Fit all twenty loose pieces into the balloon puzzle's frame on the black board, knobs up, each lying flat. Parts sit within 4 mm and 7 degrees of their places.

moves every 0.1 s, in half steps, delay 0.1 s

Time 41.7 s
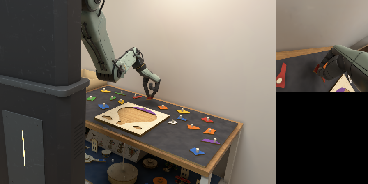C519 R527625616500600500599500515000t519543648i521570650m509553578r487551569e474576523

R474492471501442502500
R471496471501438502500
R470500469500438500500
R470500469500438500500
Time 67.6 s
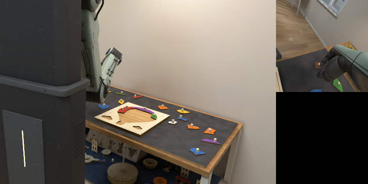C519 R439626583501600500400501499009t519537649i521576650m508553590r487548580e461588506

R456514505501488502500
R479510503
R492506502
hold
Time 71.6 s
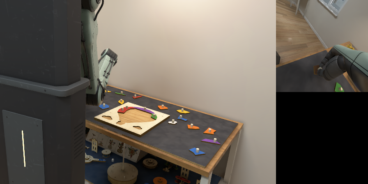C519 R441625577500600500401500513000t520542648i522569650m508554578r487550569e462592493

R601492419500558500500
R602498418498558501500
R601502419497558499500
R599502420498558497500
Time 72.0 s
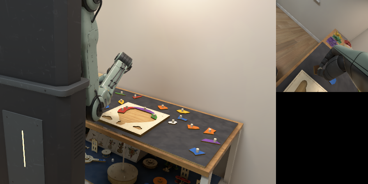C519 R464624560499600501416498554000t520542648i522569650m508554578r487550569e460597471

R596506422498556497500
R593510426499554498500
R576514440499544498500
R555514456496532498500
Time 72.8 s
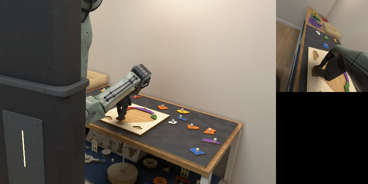C519 R491628538499600500456499590000t520542648i522569650m508554578r487550569e450597457

hold
R501500502
hold
hold
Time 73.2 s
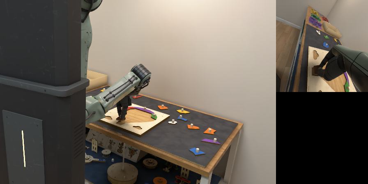C519 R491627539500600500456500590000t520542648i522569650m508554578r487550569e451597457

hold
R500510500514500503500
R502518499523502507500
R501518495522502506500
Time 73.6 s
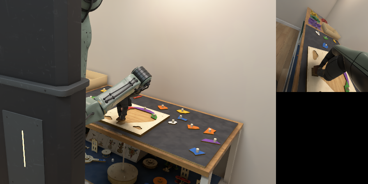C519 R491629539497600509456491590000t520542648i522569650m508554578r487550569e447597455

R500512496516500504500
R501510497508500502500
R501510497
R500506493
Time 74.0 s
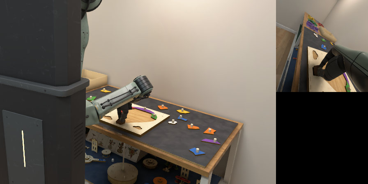C519 R491632539495599516457483589000t520542648i522569650m508554578r487550569e444596453

R503502489
R501502495492500498500
R499506503483500494500
R500508507481500495500
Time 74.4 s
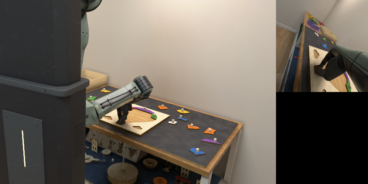C519 R491633537497599510457489589000t520544648i521570650m508554578r487550569e445596454

R500506507484500496500
R499504505
R499500503497500499500
R499500503
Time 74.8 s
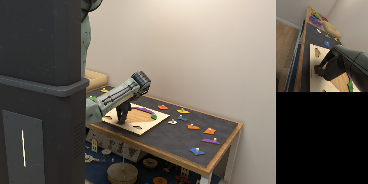C519 R491634538499600503456497590000t520543648i522570650m508554578r487550569e448597455

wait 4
Rt500502499i500497499
Rt501500500i500499500
Rt500499500i500501500
hold
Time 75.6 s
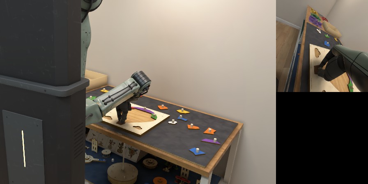C519 R491634539499600503456497590002t520541648i522571650m508554578r487550569e448597455

Rt500499500i500501500
Rt500499500i500502500
Rt500496500i499504500
Rt500496500
Rt500496500
Ri500501500m500500502r500499502
R500496500i500501500m500498504r500499506
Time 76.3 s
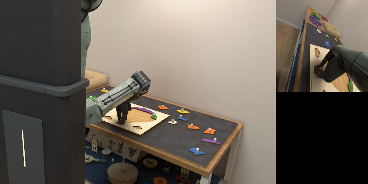C519 R491634539499600503456497590008t519537648i521574650m508554578r487550569e448597455

R500488500m500498506r500499507
R500478500m500498506r500499507
R500470500m500498505r500499505
R492468507500504500500m500500503
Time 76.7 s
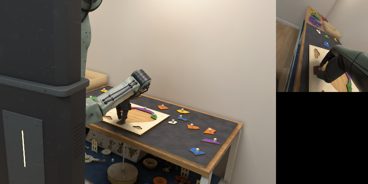C519 R491630539499600503456497590008t520537648i521575650m508551584r487549577e449597456

R481470518501508502500m500500503
R464476533498514501500r500500501
R450486549498522501500m500501502
R442494555500526500500
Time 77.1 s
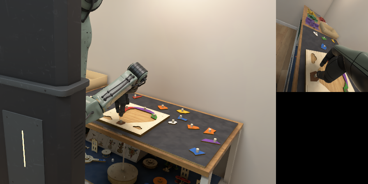C519 R485624544499600502464498593007t520537648i521575650m508551588r487548579e450597454

R441498556501526502500m500501501
R441500556501526502500m499501502
R442500555503528501500
R441500556503528501500
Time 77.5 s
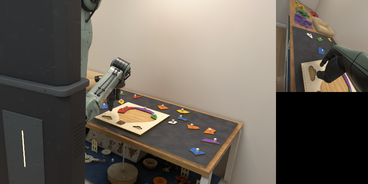C519 R472624556499600501484499599008t520537648i521575650m508552589r487548580e453597452

R439500558500526500500
R440500559500526500500
R437500563501528502500
R432500566501530502500
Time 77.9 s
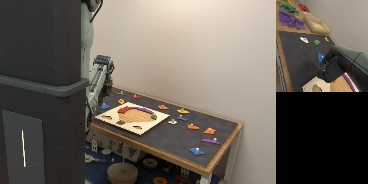C519 R459624569500600501505499600008t520537648i521575650m507552590r487548580e456597459

R425500570500534500500
R416500578500538500500
R411502586500540500500
R411506586500538500500
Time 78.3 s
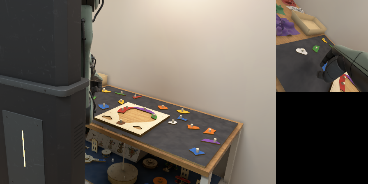C519 R441624585500600500532500595008t520537648i521575650m507552590r487548580e452596479

R419510579500536500500
R436512561500528500500
R456514543503520501500
R477512523503510501500
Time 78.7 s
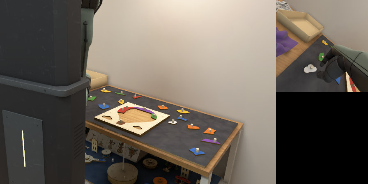C519 R425627600500600499554500584008t520537648i521575650m507552590r487548580e442590496

R491506508501504502500
R498504501
R500502500500500500500
hold
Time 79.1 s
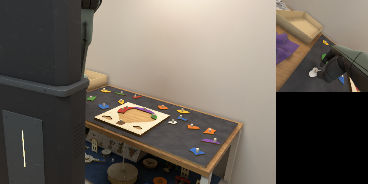C519 R422628602500600500557500582008t520537648i521575650m507552590r487548580e441590498

hold
hold
R500510500
R500520500
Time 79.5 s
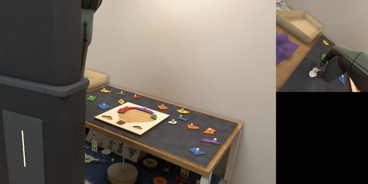C519 R422629602500600500557500582008t520537648i521575650m507552590r487548580e441590498

R500526500
R500526500
R499522498
R500516500
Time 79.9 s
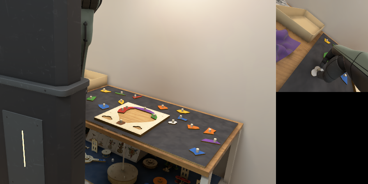C519 R422635602500600500557500582008t520537648i521575650m507552590r487548580e442590497

R500508500
hold
Ri500498500
Rt500503501i500495500
hold
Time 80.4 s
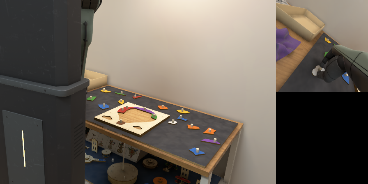C519 R422636602500600500557500582008t520537648i521575650m507552590r487548580e442590497

Rt500504500i500496500
Rt500501500i500499500
Rt500505499i501495499m500500498r500500499
Rt500501500i500498500m501500500r499500500
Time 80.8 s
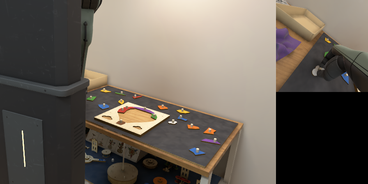C519 R422636602500600500557500582002t520540649i521570650m507552590r487548580e442590497

R500494500t500504500i501495500
R500484500t500503499i500497499m501500500
R500472500t501507498i501494498m500500496r501500497
R500468500
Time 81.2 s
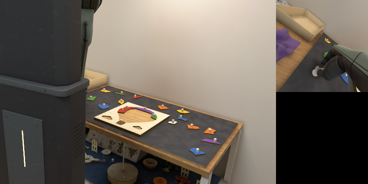C519 R422633602500600500557500582000t519541649i522568651m509552589r486548580e442590497

R500472500t501508498i501493498m500500496r501500496
R500482500m500500496r500500496
Rm500500496
Rm500500496r500500497
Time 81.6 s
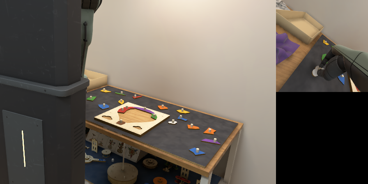C519 R422628602500600500557500582000t520542649i522568650m508552584r487548574e441590498

Rm500500496r500501497
hold
hold
R504496495500502500500m500501498r500501498
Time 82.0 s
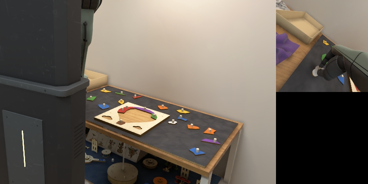C519 R422628602500600500557500582000t520542649i522568650m508552579r487549571e441590498

R512492488500504500500
R529488471500512500500
R547486451500520500500
R567486432500528500500
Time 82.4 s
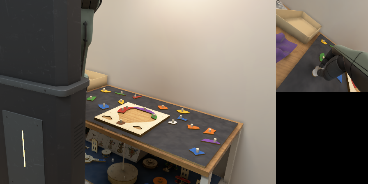C519 R427626598500600500563500578000t520542649i522568650m508554578r487550569e444592493

R581488417500534500500
R587492408499536498500
R591498406497538499500
R591500406497538499500
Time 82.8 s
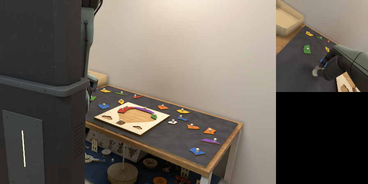C519 R445624580500600501580500560000t520542649i522568650m508554578r487550569e451596479

R589502407497538499500
R587506411499538498500
R581510417498534497500
R567512432496528498500
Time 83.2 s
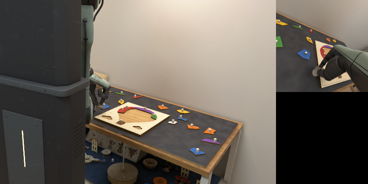C519 R464625560499600501594500535000t520542649i522568650m508554578r487550569e456597465

R547512451497520499500
R526512473499512498500
R510508489
R504504495499502498500
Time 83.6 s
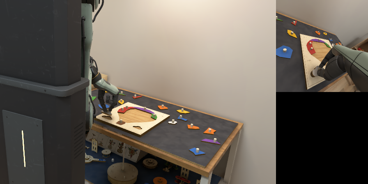C519 R473627551499600501597501523000t520542649i522568650m508554578r487550569e457597459

hold
hold
hold
hold
R500510500498500485500
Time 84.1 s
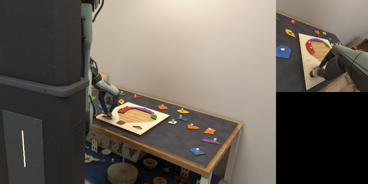C519 R474627551500600500598500522000t520542649i522568650m508554578r487550569e457597459

R497518499499500470500
R496516500498498473500
R496512500499498482500
R497510502
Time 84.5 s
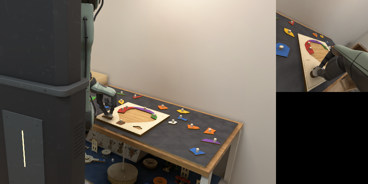C519 R474630551518598499596482523000t520542649i522568650m508554578r487550569e457597459

R497508499502498499500
R496504500504496500500
R492502502507496500500
R495502499512496504500
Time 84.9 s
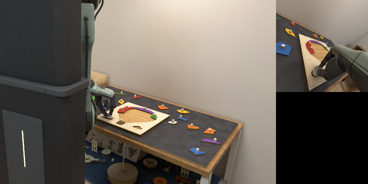C519 R473632551519598503595481524000t519542649i522568650m508554578r487550569e458597457

R499504494516498507500
R500504493510502506500
R500502496503506505500
R501504502496506509500
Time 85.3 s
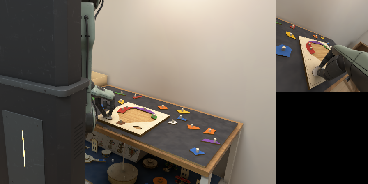C519 R472632550515598510596483522000t520542649i522569650m508554578r487550569e459597453

R503504505491502512500
R505504504489500513500
R505504501491500512500
R505502501
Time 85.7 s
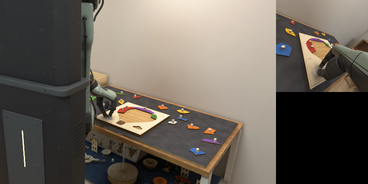C519 R473633551505600503597494521000t520543648i521569651m508554578r487550569e458597456

hold
R503502501
hold
hold
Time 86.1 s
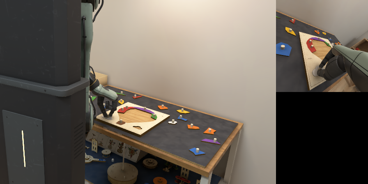C519 R474633551505600503598495522000t520542649i522568650m508554578r487550569e458597456

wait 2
Rt501503499i501496499
Rt501500500i500499500
Rt500499500i500501500
hold
Rt500499500i500502500
hold
Rt500495500i499505500m500500501r500500501
Rt500494500i499506500m500498504r500499505
Rt499494500m500498505r500499507
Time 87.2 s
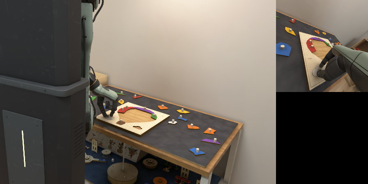C519 R474633551505600503598495521007t520537649i521573650m508553579r487550571e458597456

Rt500495500m500498506r500499507
Rm500498505r500499505
Rt500497500m500500503
R500496500m499500503r500500502
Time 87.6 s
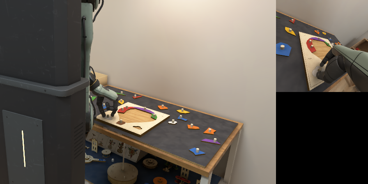C519 R474633551505600502598495521011t519534648i521576651m509550586r487548578e458597456

R500490500t500499500
R500480500t500502500m500501502
R500470500t500504500m500501502
R508468502500502500500
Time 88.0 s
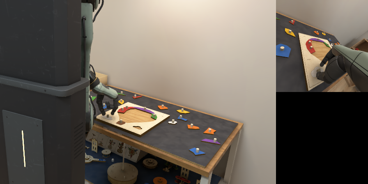C519 R474629551505600503598495522011t519534648i521576651m508551588r487549579e457597457

R521470508500504500500m500501502
R541476515498510501500
R567486518498516501500
R588494519500522500500
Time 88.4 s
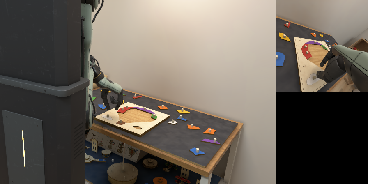C519 R483624554504600502599496514009t519536648i521576651m508552590r487549579e456597463

R604498517500526500500
R612500512503532501500
R617500505502536499500
R619500496502538499500
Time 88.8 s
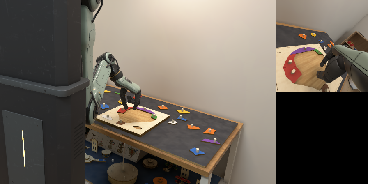C519 R507624557503600501600497491009t519536648i521576651m508552590r487549579e459597475

R622500490502542499500
R624500482500546500500
R625500472500548500500
R626500462500552500500
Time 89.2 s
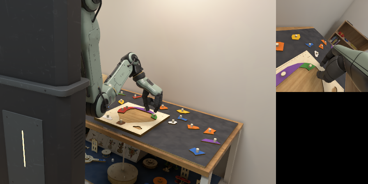C519 R534624553501600501591499458009t519536648i521576651m508552590r487549579e468593487

R626498453499554498500
R625498444499558498500
R623500436500562500500
R622500427500564500500
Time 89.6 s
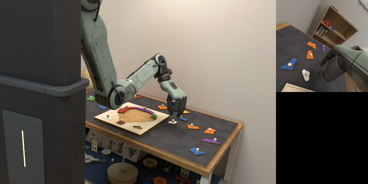C519 R562624542500600501564501424009t519536648i521576651m508552590r487549579e485587497

R618502420499564498500
R607502418499564498500
R588506422500558500500
R579508425498554501500
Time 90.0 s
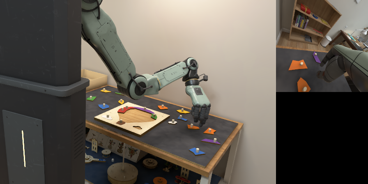C519 R585625525500600501522501403009t519536648i521576651m508552590r487549579e506576501

R565512433497548499500
R552514443499538498500
R531512463500524500500
R515506482500512500500
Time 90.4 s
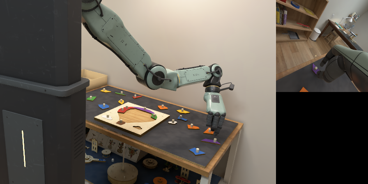C519 R597628512499600500493500400009t519536648i521576651m508552590r487549579e521565500

R504504495
hold
hold
hold
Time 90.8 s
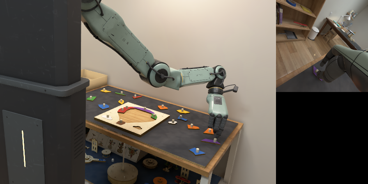C519 R598629512500600500492500400009t519536648i521576651m508552590r487549579e522564500

hold
R498510501
R498520501
R500526500
R500526500
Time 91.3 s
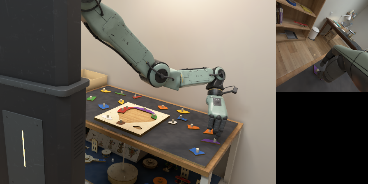C519 R598632512500600500492500400009t519536648i521576651m508552590r487549579e522563500

R500522500
R500516500
hold
hold
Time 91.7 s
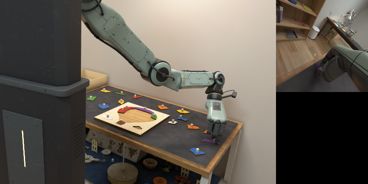C519 R598636512500600500492500400009t519536648i521576651m508552590r487549579e523563501

Ri500497499
Rt500504500i501493499
Ri501494500
Rt500504500
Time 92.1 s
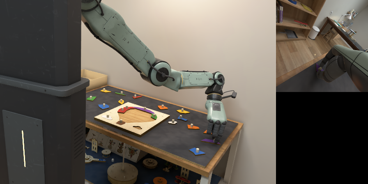C519 R598636512500600500492500400004t520539648i521571650m508552590r487549579e523563501

Rt500504500
Rt500502499i500497499m500500499
Rt501506499i501493498m500500496r500500497
hold
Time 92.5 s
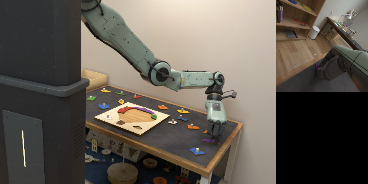C519 R598636512500600500492500400000t520541648i522569650m508552588r487549579e523563501

Rt500505499m500500496r500500496
R500492500t500506498m500500496r500500497
R500484500m500500496r500500497
R500474500m500500496r500500497
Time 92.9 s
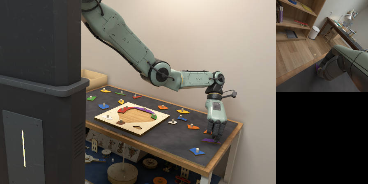C519 R598634512500600500492500400000t519542648i522569650m508553583r487549574e522563500

R500468500t501505499m500500496r500500497
R500472500
R500482500m500501497r500501497
R500492500
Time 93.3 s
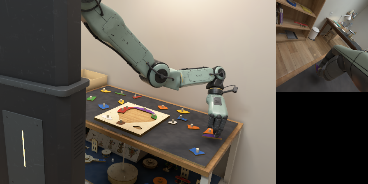C519 R598629512500600500492500400000t519542648i522569650m508553579r487549571e522564500

hold
Rr500501499
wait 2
R496494505500496500500
R490490511500490500500
